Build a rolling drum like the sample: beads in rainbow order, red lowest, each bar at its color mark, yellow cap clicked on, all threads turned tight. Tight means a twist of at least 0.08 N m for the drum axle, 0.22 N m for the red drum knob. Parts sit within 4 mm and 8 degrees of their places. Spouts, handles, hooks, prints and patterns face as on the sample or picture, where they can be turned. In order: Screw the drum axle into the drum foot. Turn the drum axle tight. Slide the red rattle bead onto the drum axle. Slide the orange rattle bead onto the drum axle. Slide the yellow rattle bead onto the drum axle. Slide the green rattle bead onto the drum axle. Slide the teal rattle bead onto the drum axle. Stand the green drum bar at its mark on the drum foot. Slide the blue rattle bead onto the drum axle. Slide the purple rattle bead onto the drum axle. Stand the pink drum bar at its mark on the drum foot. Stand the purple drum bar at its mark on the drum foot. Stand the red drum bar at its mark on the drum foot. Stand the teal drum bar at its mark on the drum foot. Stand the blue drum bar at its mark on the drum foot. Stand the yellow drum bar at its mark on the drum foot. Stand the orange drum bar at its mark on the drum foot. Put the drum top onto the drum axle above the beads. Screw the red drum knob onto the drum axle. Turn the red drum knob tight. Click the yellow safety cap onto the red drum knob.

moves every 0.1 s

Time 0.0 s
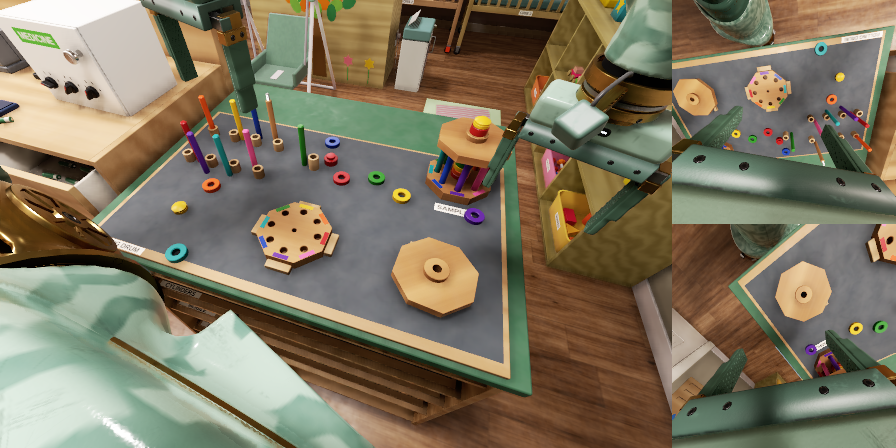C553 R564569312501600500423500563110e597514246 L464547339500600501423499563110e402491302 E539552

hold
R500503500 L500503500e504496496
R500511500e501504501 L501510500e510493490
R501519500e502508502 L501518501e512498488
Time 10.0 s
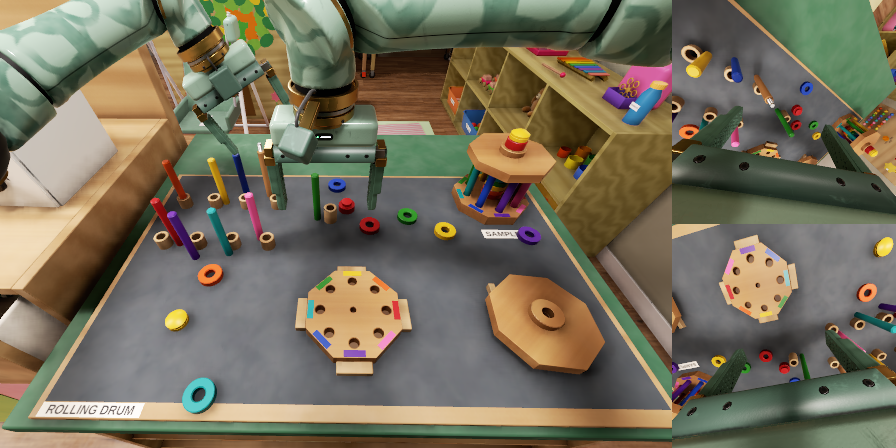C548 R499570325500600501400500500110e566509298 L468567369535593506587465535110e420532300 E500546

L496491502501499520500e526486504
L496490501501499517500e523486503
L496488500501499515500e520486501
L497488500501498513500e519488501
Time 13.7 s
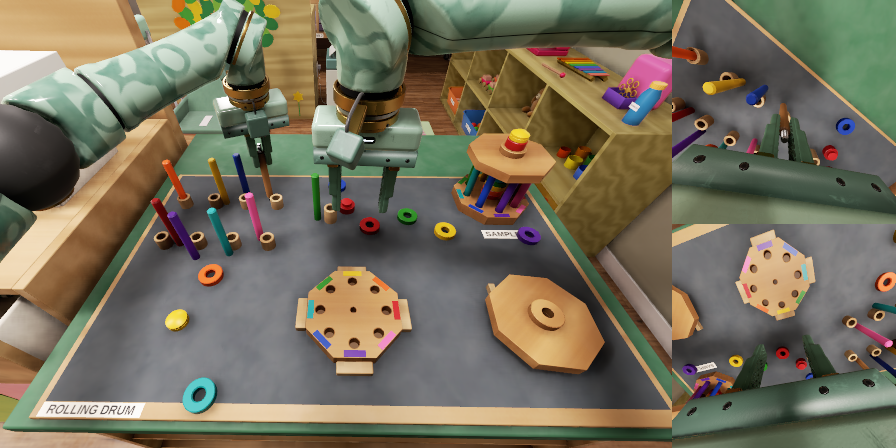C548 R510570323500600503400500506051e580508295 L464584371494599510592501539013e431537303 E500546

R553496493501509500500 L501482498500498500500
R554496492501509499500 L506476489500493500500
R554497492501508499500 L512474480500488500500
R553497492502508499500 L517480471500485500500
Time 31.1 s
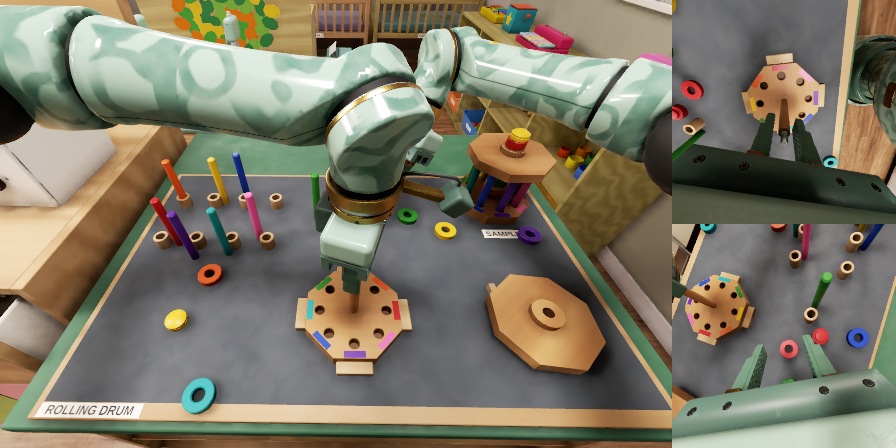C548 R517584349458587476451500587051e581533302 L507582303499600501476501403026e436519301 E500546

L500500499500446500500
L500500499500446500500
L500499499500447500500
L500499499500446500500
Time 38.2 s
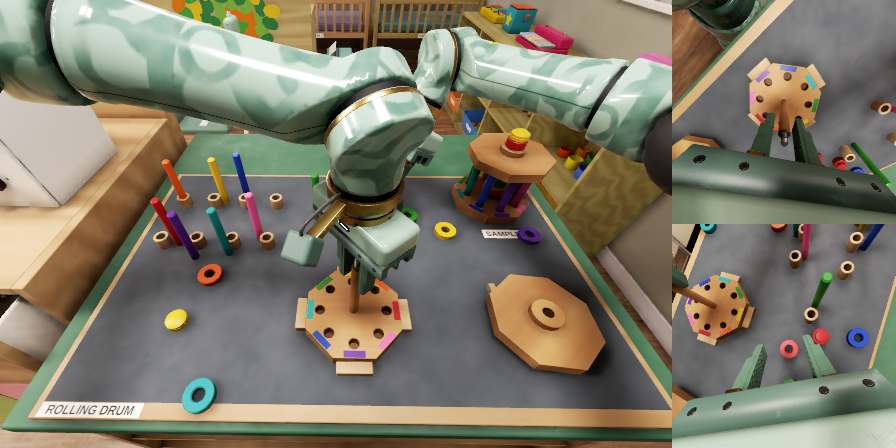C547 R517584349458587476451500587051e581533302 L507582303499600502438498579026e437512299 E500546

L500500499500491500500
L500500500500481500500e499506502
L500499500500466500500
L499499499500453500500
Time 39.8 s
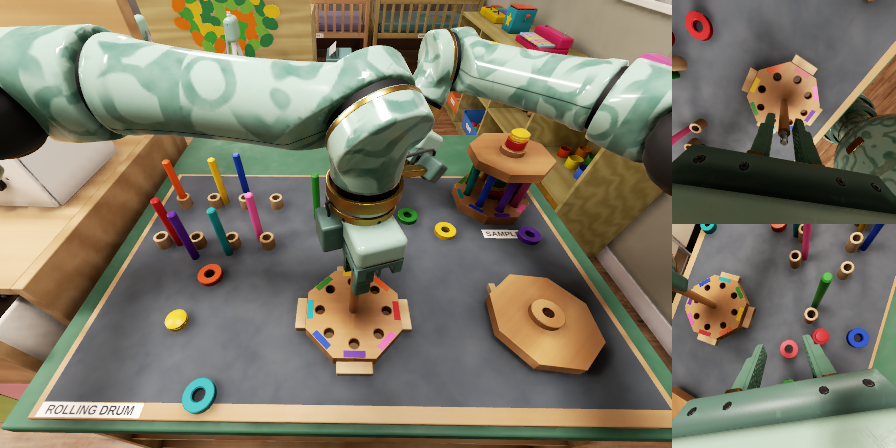C547 R517584349458587476451500587051e581533302 L507582303499600501538502408026e436523302 E500546

L500500500500446500500
L500500499500446500500
L500499499500446500500
L500499499500447500500e500514502
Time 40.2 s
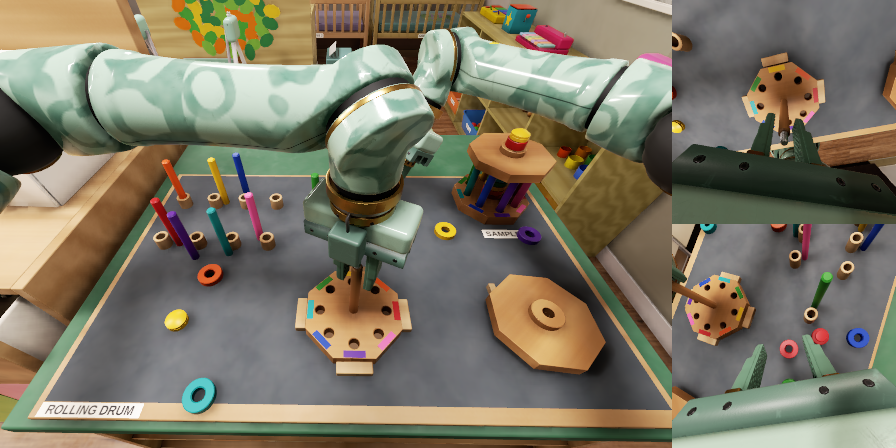C547 R517585349458587476451500587051e581533302 L507582303499600501594501465026e436527303 E500546

L500500500500447500500
L500500499500446500500
L500500499500446500500
L500500499500448500500
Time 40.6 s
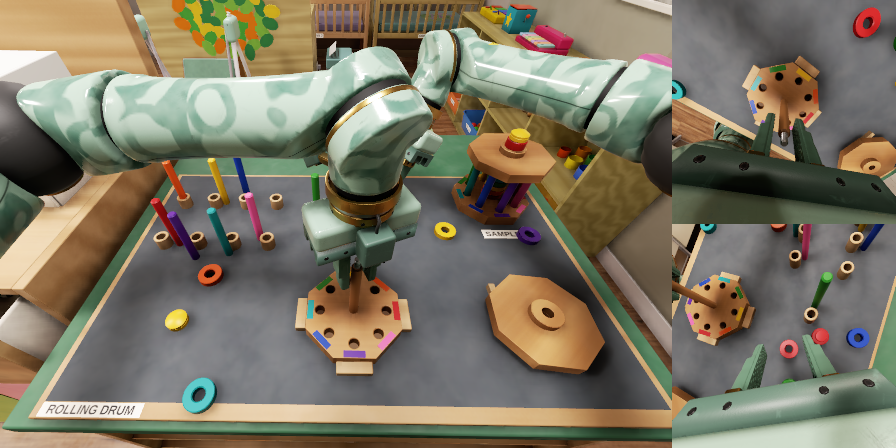C547 R517585349458587476451500587051e580533302 L508582303500600501589500545026e436533303 E500546

L500499499500460500500
L500499499500474500500
L500499499500487500500
L500500499
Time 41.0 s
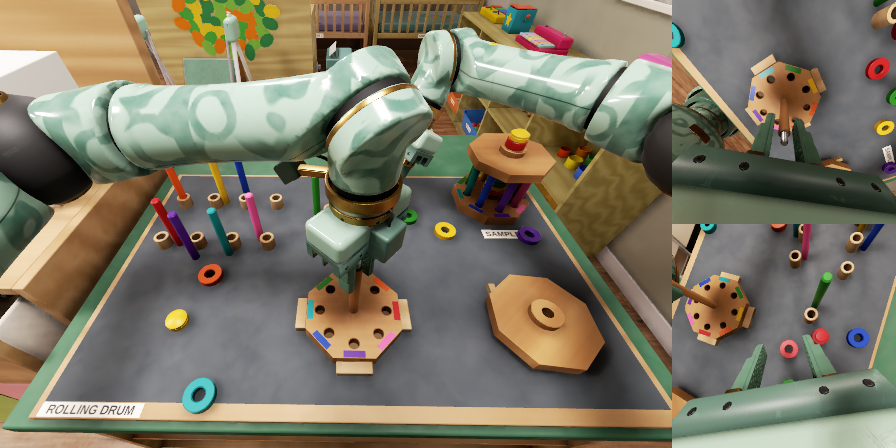C548 R517585349458587476451500587051e580533302 L508582303500600501569499572026e436536304 E500546

hold
hold
L500499500500500500474
hold
L500500499
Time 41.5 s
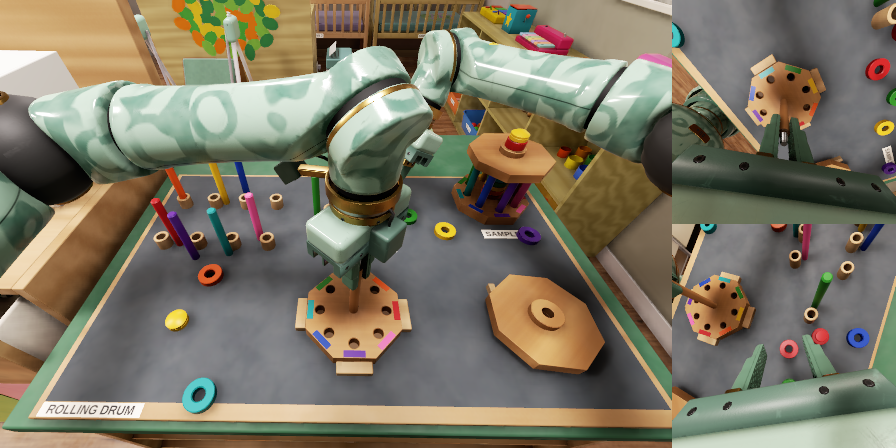C548 R517585349458587476451500587051e580533302 L508582303500600501569499572013e436536304 E500546

hold
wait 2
L500500499500502500500
L500500499500513500500
L500500499500527500500
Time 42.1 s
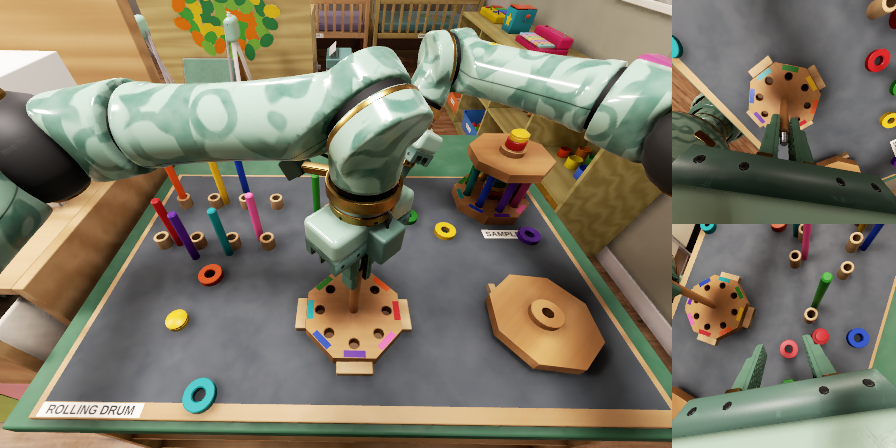C548 R517585349458587476451500587051e580533302 L508582303500600501579500562013e436535304 E500546

L500500499500540500500
L500500499500549501500
L500500499501553501500
L500500499501554500500e500491499
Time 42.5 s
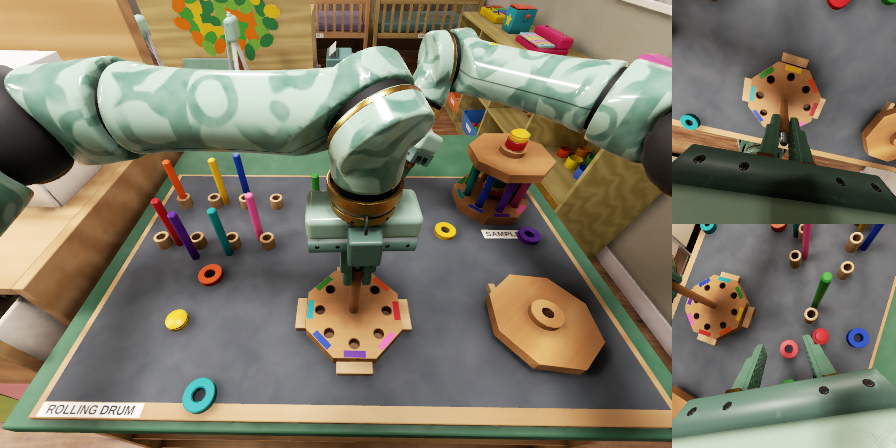C547 R517585349458587476451500587051e580533302 L508582303499600501600501492013e436529303 E500546

L500500499500554500500
L500500499500554500500
L499500499501554500500
L499500499501552500500
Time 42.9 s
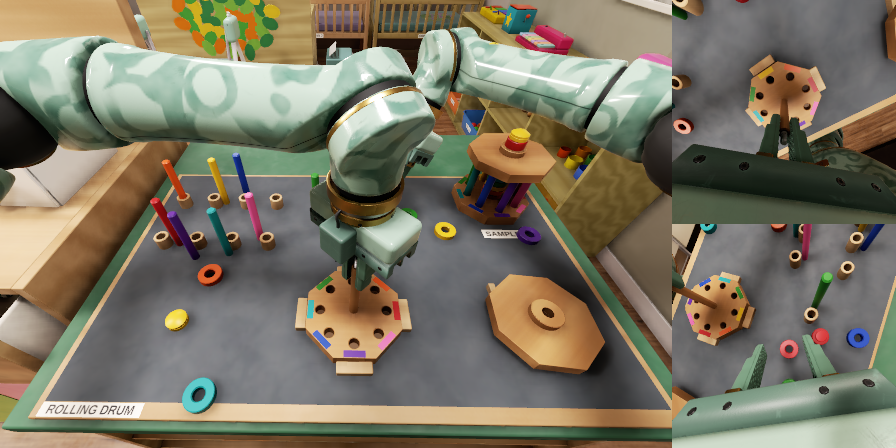C547 R517585349458587476451500587051e580533302 L508582303499600501570502428013e436525302 E500546

L500500500500544500500
L500500500500534500500
L500500499500519500500
L500500499
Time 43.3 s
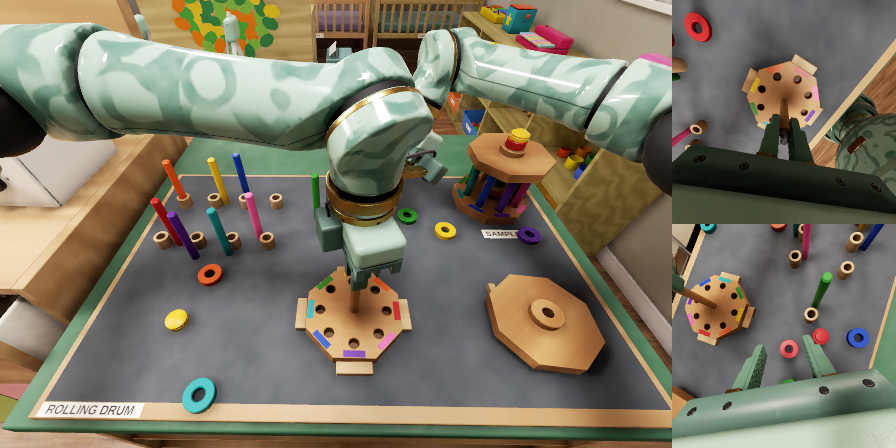C548 R517585349458587476451500587051e580533302 L507582303499600501526502404013e436522302 E500546

hold
hold
R500507499500503500500 L500500499500501500538
R500516500500506500500
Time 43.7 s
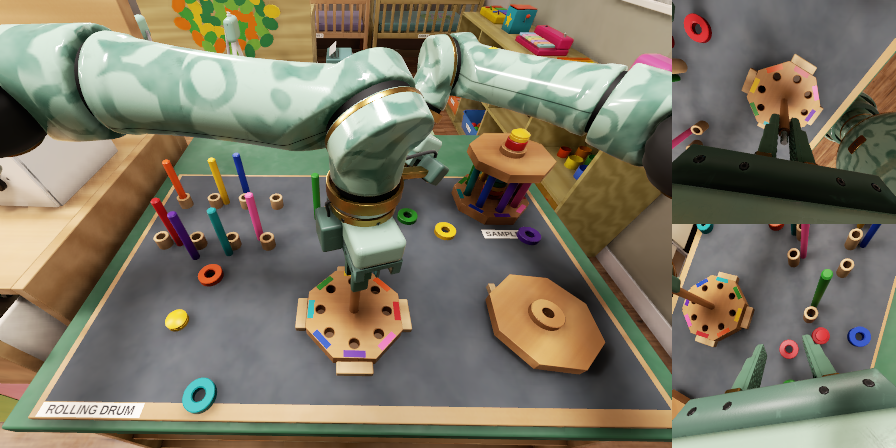C547 R517586349457587477452500588051e581534302 L507582303499600501526502403015e436522302 E500546

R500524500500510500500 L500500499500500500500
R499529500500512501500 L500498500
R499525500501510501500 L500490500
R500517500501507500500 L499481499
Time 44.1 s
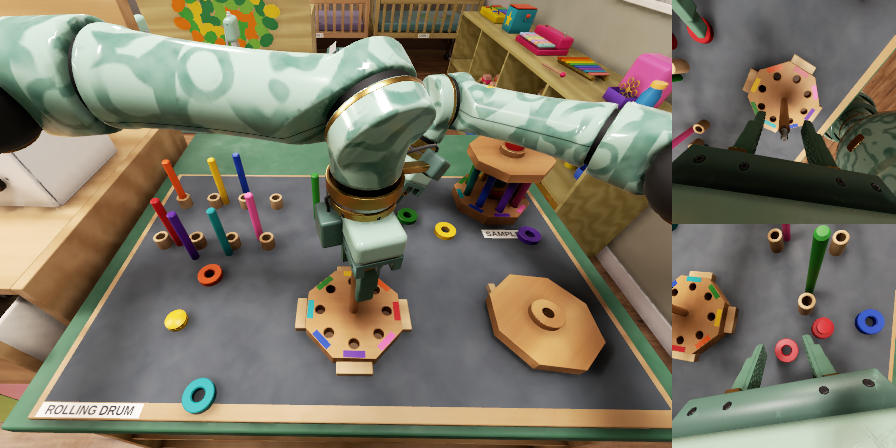C548 R517598349453587485467499595051e586540300 L507580303499600501526502403051e436521301 E500546

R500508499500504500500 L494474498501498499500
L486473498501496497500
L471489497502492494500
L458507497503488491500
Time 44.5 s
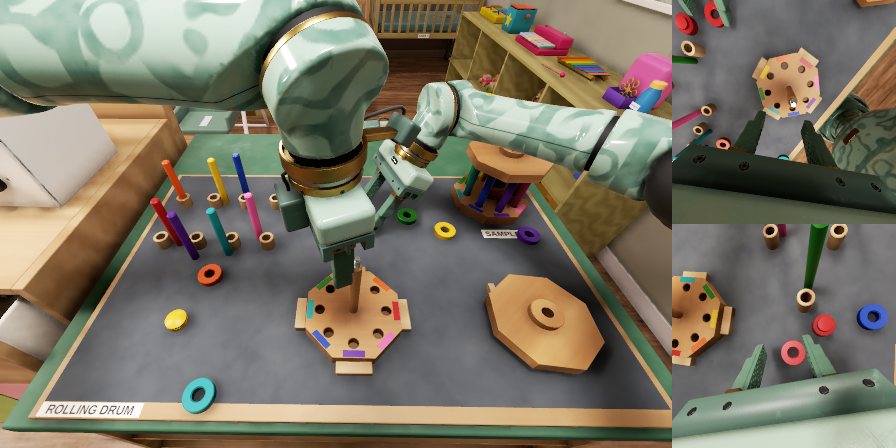C547 R517600349453587485470500595051e586542300 L498573302506600504535502406051e426517299 E500546

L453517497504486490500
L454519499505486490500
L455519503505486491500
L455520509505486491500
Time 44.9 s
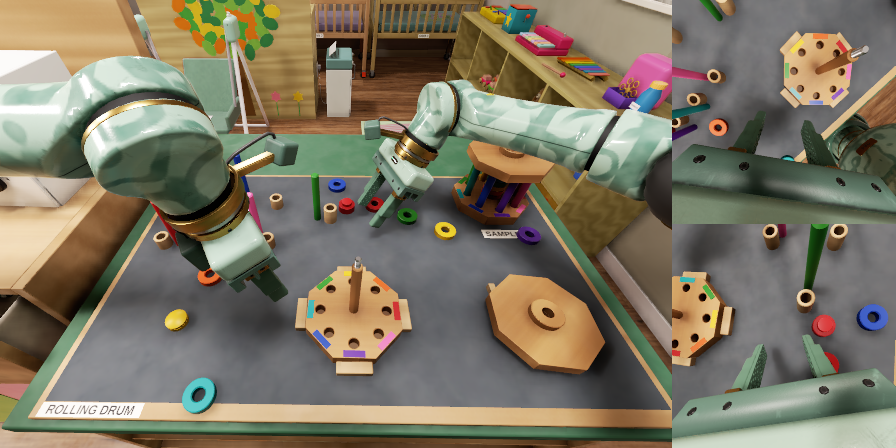C547 R517599349453587485470499595051e587542300 L478581303520597514554501416051e398528290 E500546

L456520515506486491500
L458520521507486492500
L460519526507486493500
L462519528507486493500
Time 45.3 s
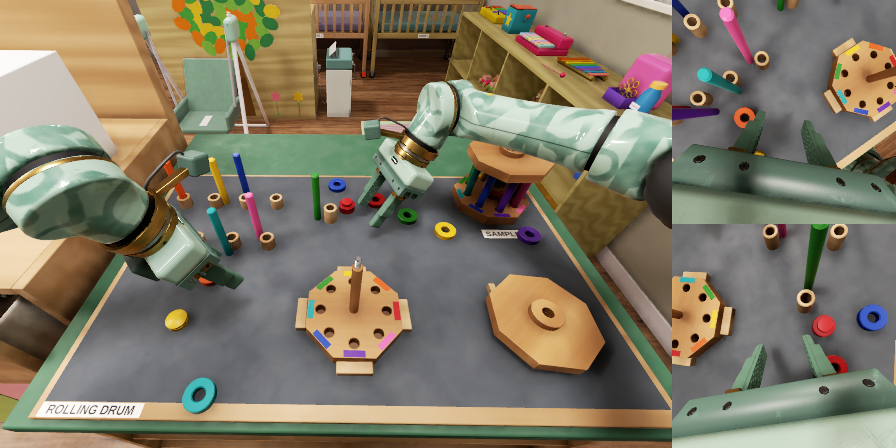C547 R517599349453587485470499595051e587542300 L459590313527592529571501429051e379539272 E500546

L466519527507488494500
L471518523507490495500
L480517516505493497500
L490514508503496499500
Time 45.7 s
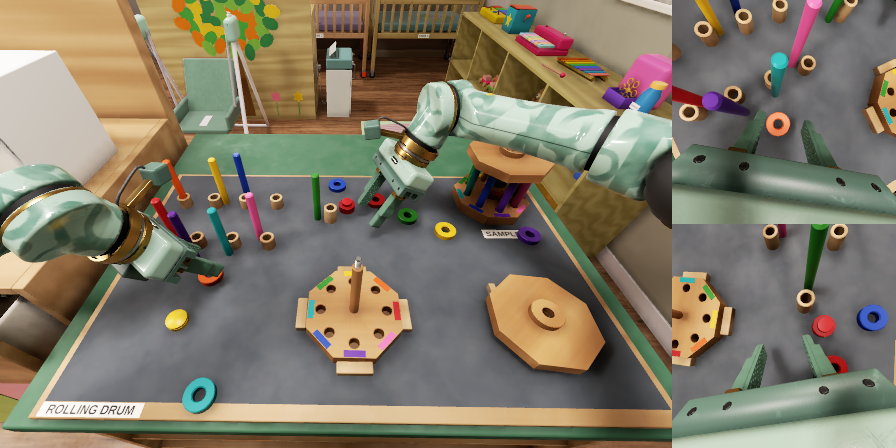C547 R517599349453587485470499595051e587542300 L448598321529587540579502439051e372544261 E500546

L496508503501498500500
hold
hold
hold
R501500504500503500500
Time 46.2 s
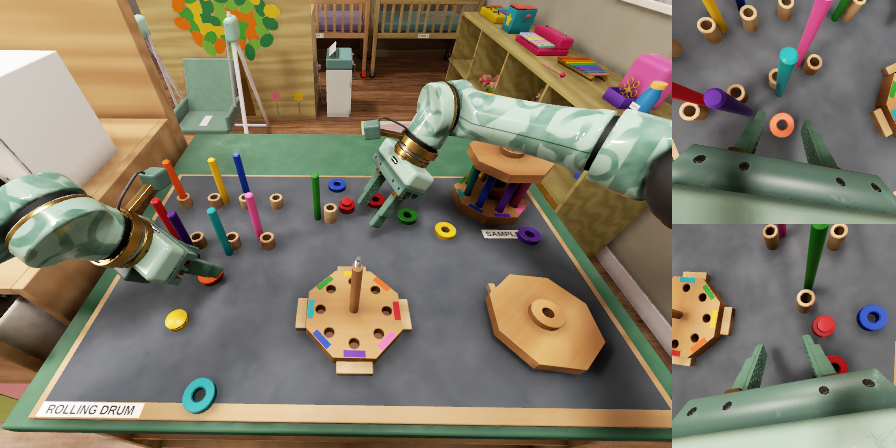C547 R517599349453587485470500595051e587542300 L448600322528587541580502440051e372545260 E500546

R503500509500506500500
R504500515500509500500
R505500520500512500500
R506500522500515500500
